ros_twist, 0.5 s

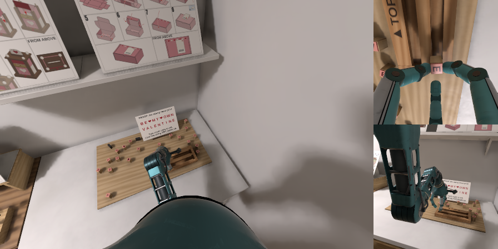R 431 165 71, 8 4 -100, -100 5 -7, 25, tips 0 -17 153, 18 10 153, -21 12 152. Base. Camera 107 7 825, 64 6 -76, 9 -100 0

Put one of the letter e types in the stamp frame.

twist: {linear: {x: -0.003, y: 0.003, z: -0.012}, angular: {x: 0.01, y: 0.03, z: -0.07}}
gripper: {position: 0.010}
thumb: {thumb_x: 0.000, thumb_y: 0.000, thumb_z: 0.000}
index: {index_x: 0.000, index_y: 0.000, index_z: 0.000}
middle: {middle_x: 0.000, middle_y: 0.000, middle_z: 0.000}
cmd_vel: {linear: {x: 0.000, y: 0.000}, angular: {z: 0.000}}
